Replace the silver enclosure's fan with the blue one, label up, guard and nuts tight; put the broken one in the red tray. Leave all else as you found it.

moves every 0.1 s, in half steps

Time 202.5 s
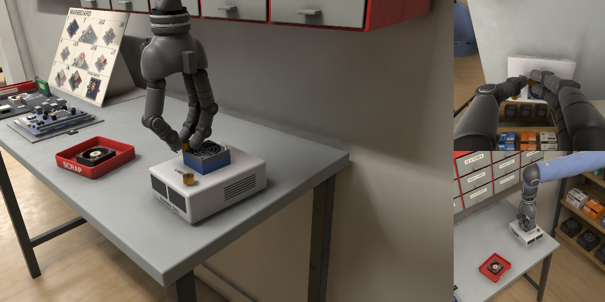C527 R472572402500600500577501564004t500486676i515509678m485516679e483454298

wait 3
Rt500500501
Rt500500501i500501500m500499500
Rt500499500m500501500
Rt500498499i500503500m500503500
Rt500497499i500505500m500504500
R498494499t500496500i500508501m500505500
Rt500494500i500515501m500507499
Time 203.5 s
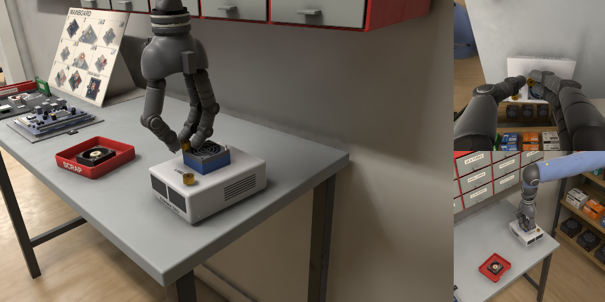C527 R472572402499600500577501564011t500482677i515511677m485519679e483454298

Ri500516501m500504499
hold
R497494497t500496500i500505500m500502500
R497476497500492500500t500496500m500502500e493482499
R497460497500480500500m500502500e480452502
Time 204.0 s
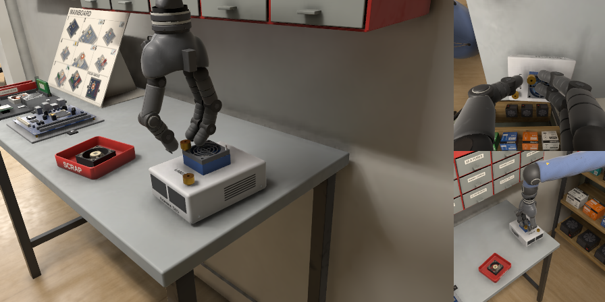C527 R473570401499600500576501565028t500475677i515526678m485524678e483452297

R497468495500450497500e479448501
R498486490500420497500e487470497
R500498487500408500500
R501500486500406500500
R500498487500404500500
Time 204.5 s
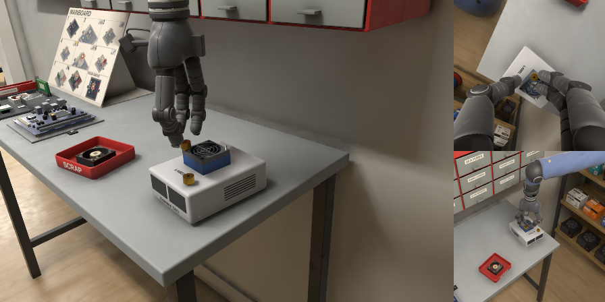C527 R473566399500600500517500599030t500473677i515526678m485525678e479443296

R499494489500404500500
R497496487500404497500
R497496487500404497500
R499496489500406500500
R500498487500406500500
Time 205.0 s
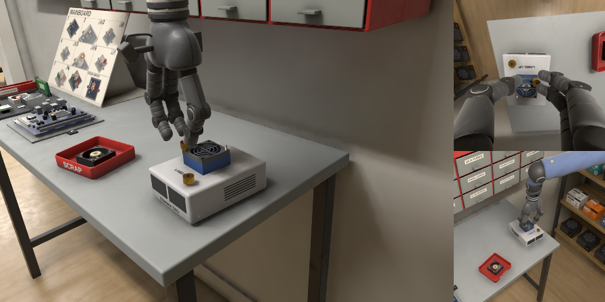C527 R473566396500600500433500574030t500473677i515526678m485525678e476438294

R500498487501404498500e496494492
R499496489500404497500e497492495
R499496489498404499500e494490498
R497496487500404500500e491486498
R497496487500404500500e491486495
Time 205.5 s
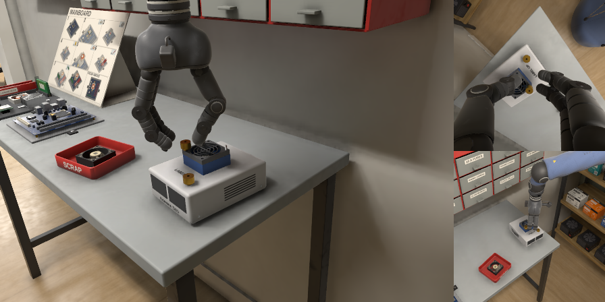C527 R474566393500600500400500493030t500473677i515526678m485525678e474435292

R499496486501406498500e490484497
R500498487501406498500e491486498
R500496487500404497500e492484501
R499496489498404499500
R499496489500404500500
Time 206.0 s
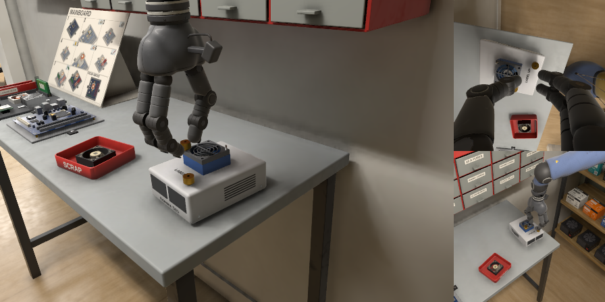C527 R474566390500600499444500417030t500473677i515526678m485525678e470429292

R500496487500404500500
R500496487501404498500
R497496487501406498500
R497496487500406500500
R499496489500410500500
